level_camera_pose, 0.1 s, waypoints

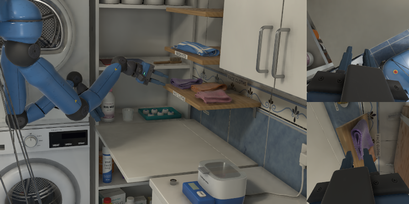R 61 383 1900, 90 34 26, 33 -94 9, 28. L -243 592 1964, 52 85 10, -33 31 -89, 29. Base. Camera 677, 1 25 97, 100 -3 0
R515596725590534526533406509028 L439648741552585510467531411029 B500500500

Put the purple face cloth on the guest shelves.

R504594721590535526533406510031
